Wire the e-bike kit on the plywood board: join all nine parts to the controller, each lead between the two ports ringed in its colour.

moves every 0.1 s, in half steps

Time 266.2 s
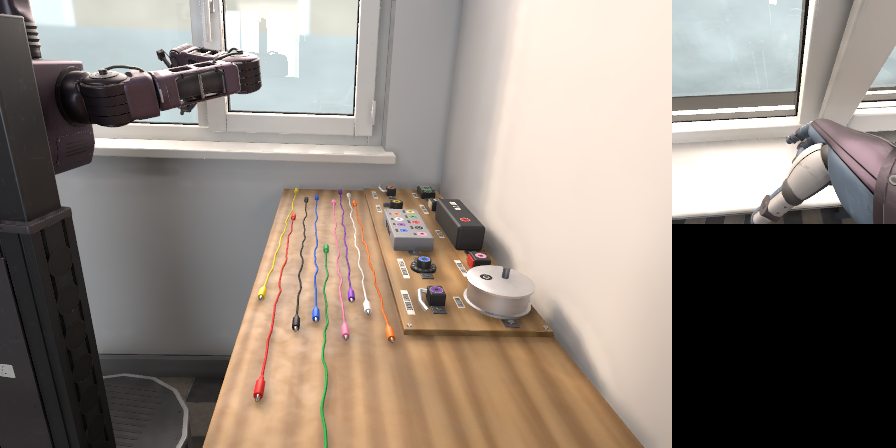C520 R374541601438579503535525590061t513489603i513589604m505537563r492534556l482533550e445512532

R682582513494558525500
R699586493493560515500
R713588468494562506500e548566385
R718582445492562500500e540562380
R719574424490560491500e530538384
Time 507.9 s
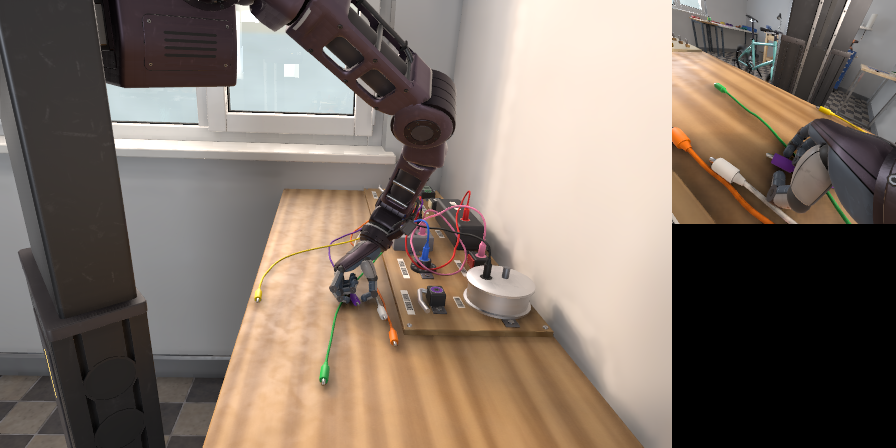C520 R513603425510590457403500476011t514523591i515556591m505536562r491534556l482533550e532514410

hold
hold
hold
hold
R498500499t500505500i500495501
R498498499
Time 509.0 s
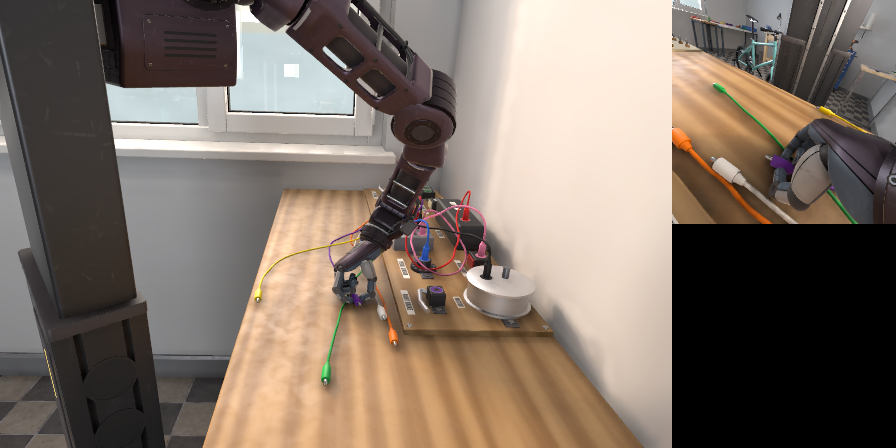C520 R513603424510590457403500476004t514526591i515549592m505536562r491534556l482533550e532514410

Rt503521487i504480485m500500497r500500497l500500498
R497500501t504529479i506476478
Rt505527481i506477480m500500497l501500498
Rm500500497r500500498l501501498
Rt506526482i506476480r500500498
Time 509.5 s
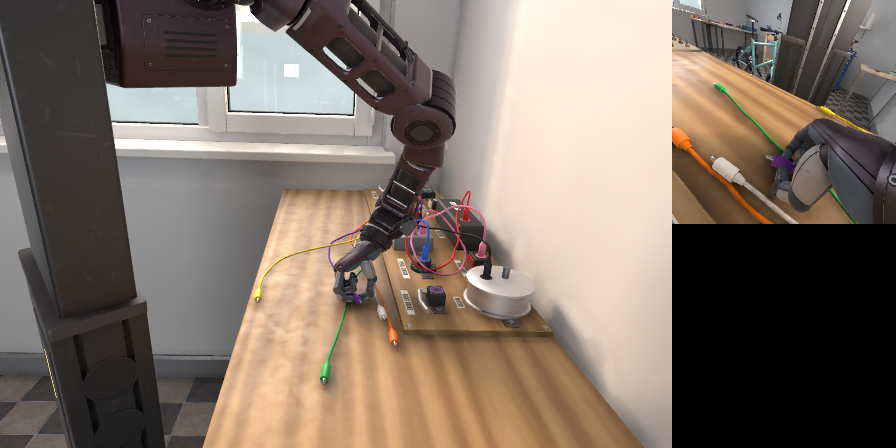C520 R513603424510590457403500476000t513529589i516547590m505536559r492534553l482533548e532514410

R497494501t505526481m500500497r500500498l500500498
R498484499i506475479r500500498l500500498
R500470500501500498500e520472496
R502460501503502497500t506527480m500500498r500500498l500500498e529462488
R507454498511510491500e541450469
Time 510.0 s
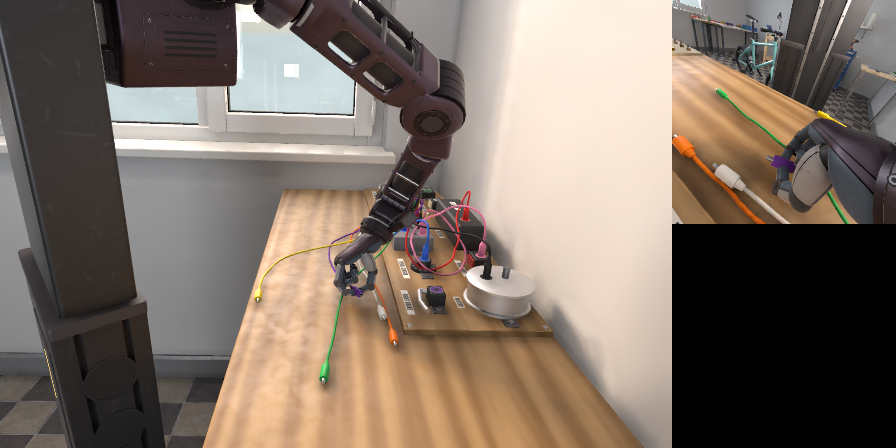C520 R513598424511590458403501476000t513530590i516547591m505536555r492534550l482534545e535510409

R514456494521518486500e548444446
R522462490532528479500i507474478m500501499r500501498l500501499
R526468489542536471500e544446392
R531474489550542467500e532458376
R535476490552546466500e519462372
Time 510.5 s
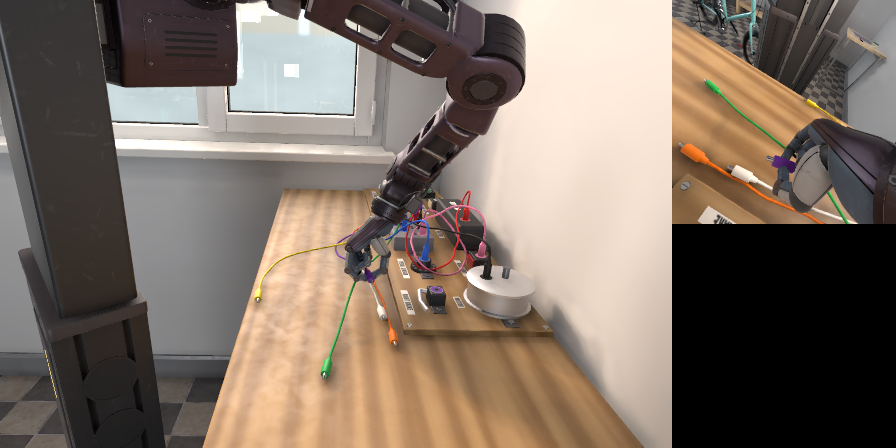C520 R519590423522596481403523503000t512530590i515547591m505537553r492535547l482535543e546497388

R535476490552546466500e505470378
R533478489552546466500e490484379
R530480491553544464500e471506372
R530480491553544464500
R535480490554546462500
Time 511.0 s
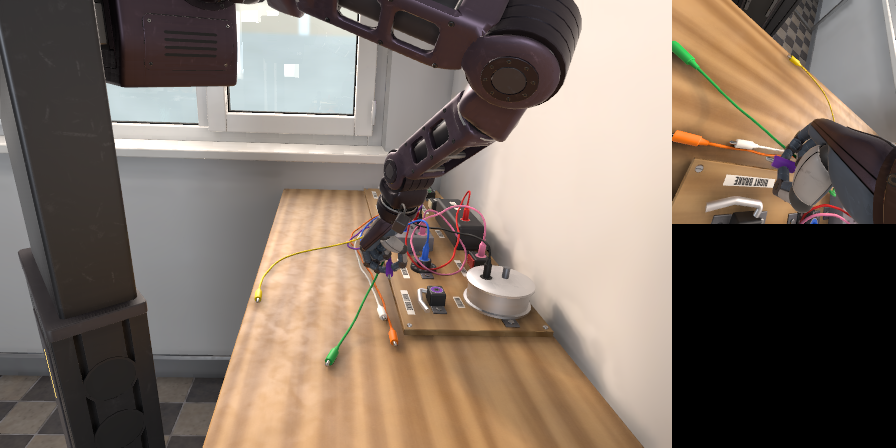C520 R528584422547588509422536551000t512530590i515547591m505537553r492535547l482535543e542495359

R537482490554546462500
R537482490554544462500
R538482493554544462500
R538484493552546462500
R537484495552546462500e446550473
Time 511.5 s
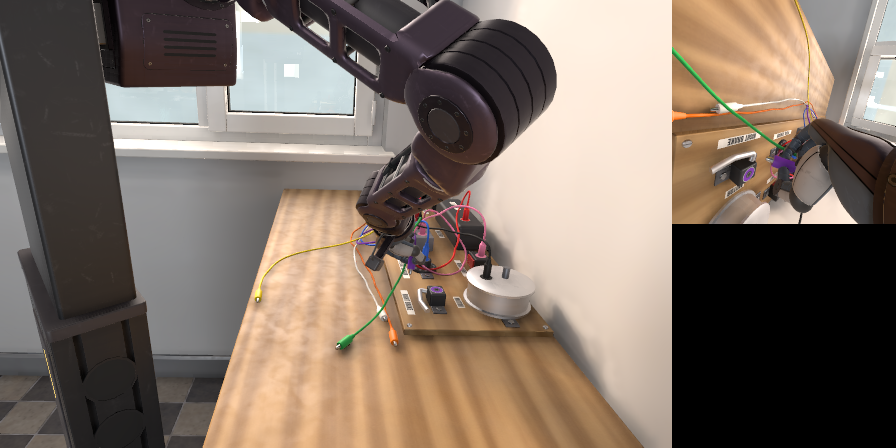C520 R538579420575563520458523588000t512530590i515547591m505537553r492535547l482535543e527505340

R536488499551544466500
R537494503546538468500
R537506509535530475500
R533514516524520482500
R528522519513512492500
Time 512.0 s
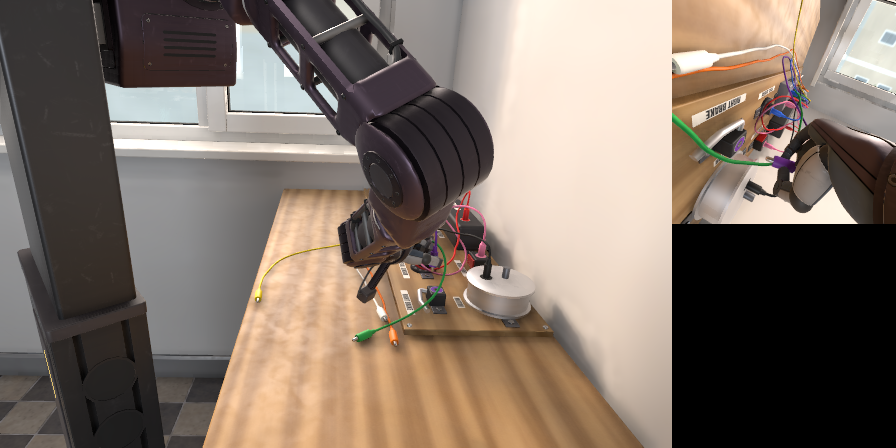C520 R548578421591538513487497599000t512530590i515547591m505537553r492535547l482535543e518517341

R520524517
R512520510
R503512505
R499506502
R497504501
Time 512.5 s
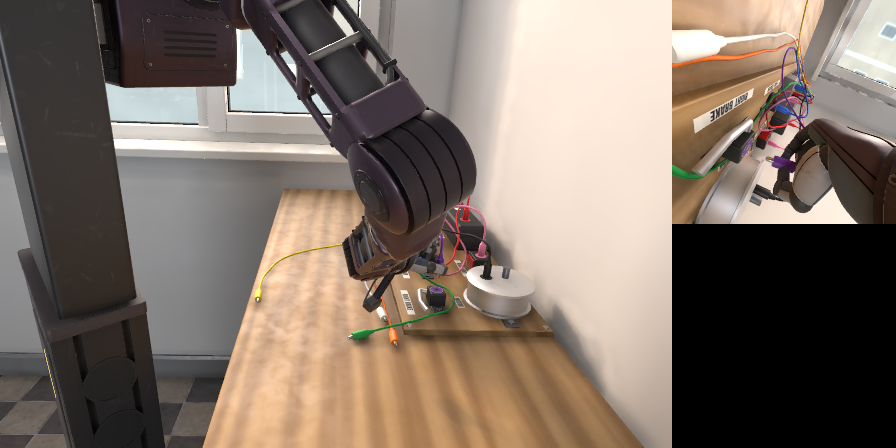C520 R551582423592537512489495599000t512530590i515547591m505537553r492535547l482535543e517521344

hold
hold
hold
hold
hold
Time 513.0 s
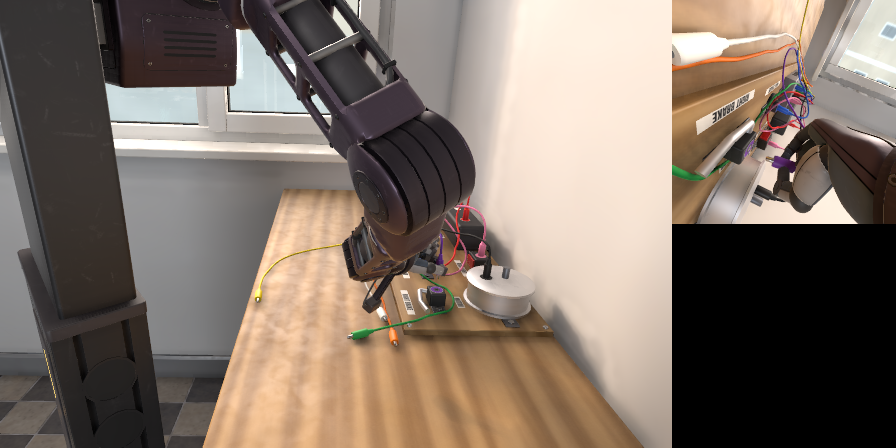C520 R550582423592537512489495599000t512530590i515547591m505537553r492535547l482535543e517521344

hold
hold
hold
R499502502505500497500
R499504502509500497500
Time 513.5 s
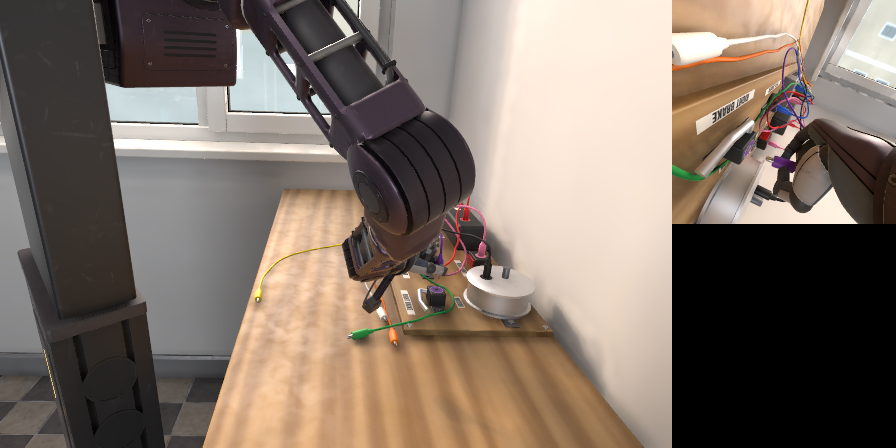C520 R551582423592537512489494599000t512530590i515547591m505537553r492535547l482535543e517521344

R502506501516500497500
R502506501520500496500
R502506501516500497500
R497506501509498499500
R499502502504500499500
